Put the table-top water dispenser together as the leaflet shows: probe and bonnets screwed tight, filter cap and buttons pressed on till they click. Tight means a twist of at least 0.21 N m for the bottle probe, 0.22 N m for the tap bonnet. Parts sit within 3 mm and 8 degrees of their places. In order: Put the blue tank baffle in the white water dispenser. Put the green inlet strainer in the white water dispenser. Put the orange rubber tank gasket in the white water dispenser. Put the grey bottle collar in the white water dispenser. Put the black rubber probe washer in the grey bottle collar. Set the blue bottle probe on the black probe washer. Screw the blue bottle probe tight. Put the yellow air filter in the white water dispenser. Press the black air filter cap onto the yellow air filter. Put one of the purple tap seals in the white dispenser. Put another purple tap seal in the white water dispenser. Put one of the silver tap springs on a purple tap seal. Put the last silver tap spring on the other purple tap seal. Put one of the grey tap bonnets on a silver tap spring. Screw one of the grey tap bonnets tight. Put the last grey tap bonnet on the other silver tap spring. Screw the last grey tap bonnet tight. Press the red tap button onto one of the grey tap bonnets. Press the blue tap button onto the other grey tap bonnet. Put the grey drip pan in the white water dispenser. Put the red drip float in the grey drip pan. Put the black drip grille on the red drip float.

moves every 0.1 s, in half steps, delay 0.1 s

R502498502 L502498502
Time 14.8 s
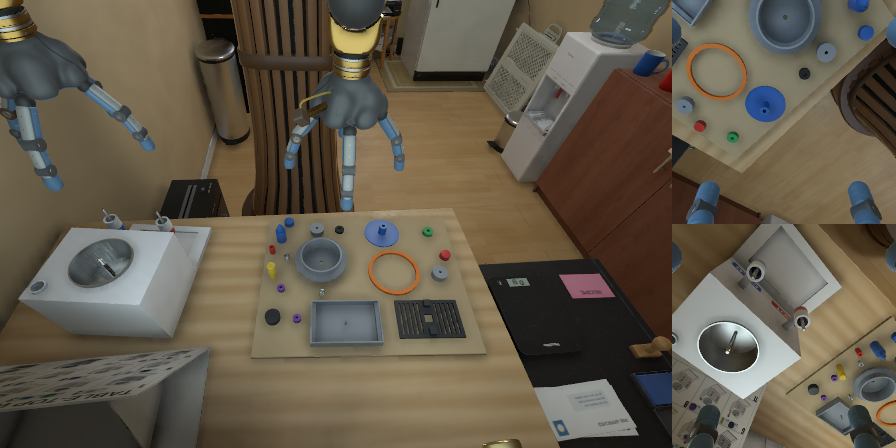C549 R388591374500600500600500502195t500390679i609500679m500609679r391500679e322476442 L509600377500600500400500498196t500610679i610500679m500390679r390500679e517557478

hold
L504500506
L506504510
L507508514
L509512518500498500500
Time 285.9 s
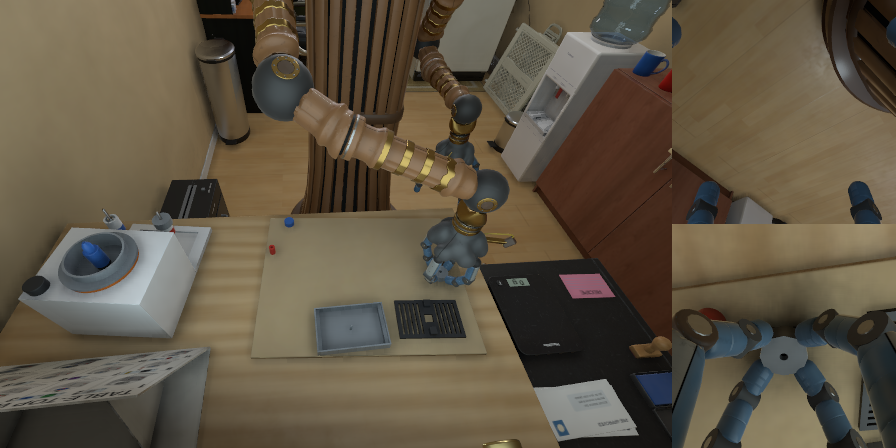C549 R574671359500600500422500437033t500473679i527500678m500526678r474500679e479568387 L606686462510599500403510478196t500610679i610500679m500390679r390500679e584609565

R450458504500494500500
R424456505502488500500t500510495i487500494m500486494r515500493e421476485
R408458506502482500500t500511495i485500493m500484493r517500492e406468486
R400458506502476502500t500513493i483500491m500482491r519500490
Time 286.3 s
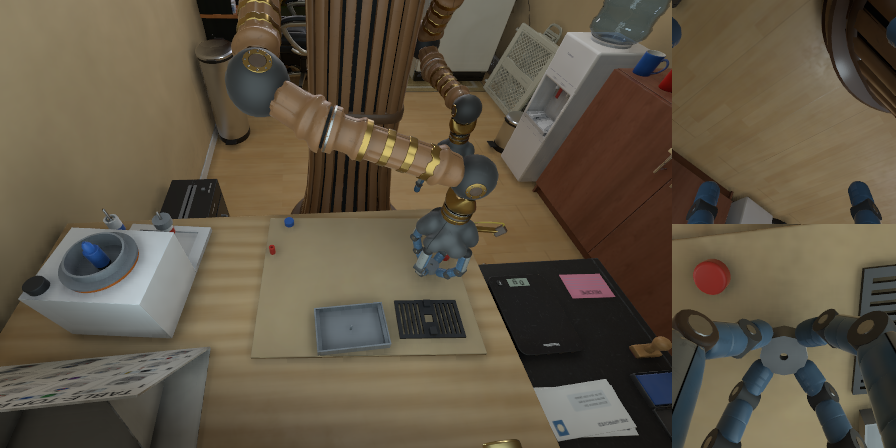C549 R564662359500600499425500433033t500474679i527500678m500526679r474499679e466564384 L606686462510599500403510478196t500610679i610500679m500390679r390500679e584609565

R398462508502472502500i482500491r520500490
R398464508502472502500e404470504
R396466506502474502500m499481490e404466508
R396466506502474500500e403466514
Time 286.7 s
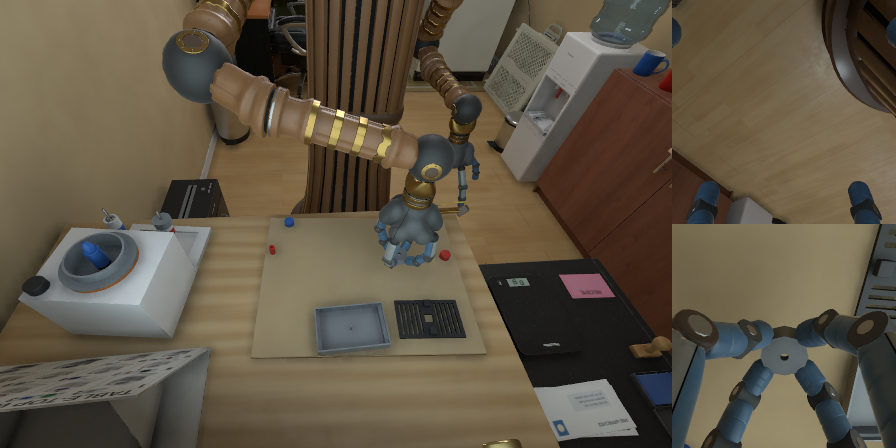C549 R542654360500600499440499420033t500474678i526500678m500527679r474500679e444558384 L606686462510599500403510478196t500610679i610500679m500390679r390500679e584609565

R396468508502472500500e405466520
R396466508502472502500e413464523
R396468508502474502500e413466529
R396470508502474502500e411464534
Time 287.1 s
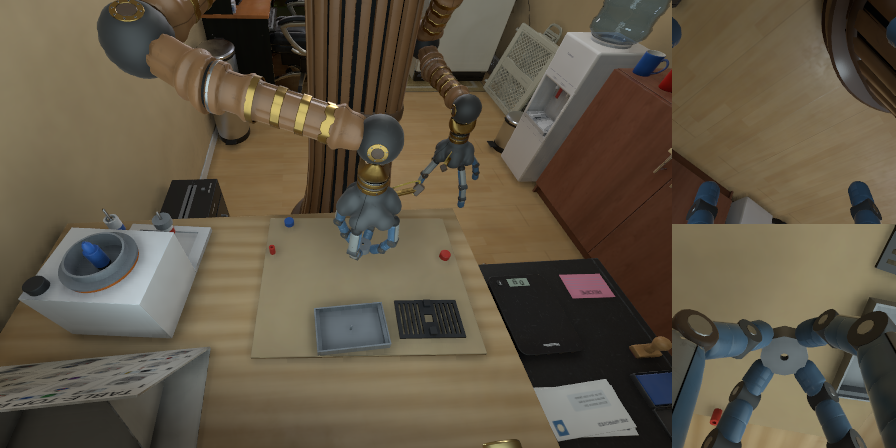C549 R519646362501600499458499409033t500474678i526500678m500526679r474499679e422550388 L606686462510599500403510478196t500610679i610500679m500390679r390500679e584609565

R396470506502472502500e416460537
R396472506502472502500e420460541
R398472508502474502500e420460547
R398472508502474502500e424462551
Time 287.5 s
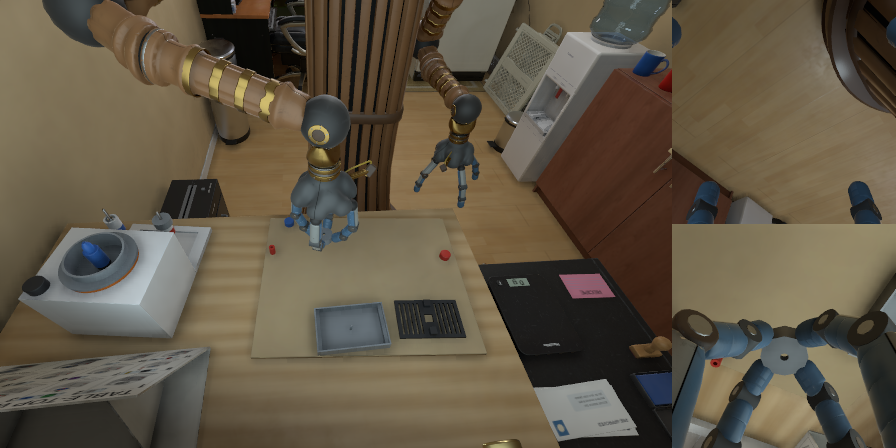C549 R496640363500600499478499402033t500474678i526500678m500526679r474499679e402542397 L606686462510599500403510478196t500610679i610500679m500390679r390500679e584609565

R398472506502474502500e426460555
R398472506502474500500e430460559
R398474508502474500500e435462561
R398474508500474502500e439462564
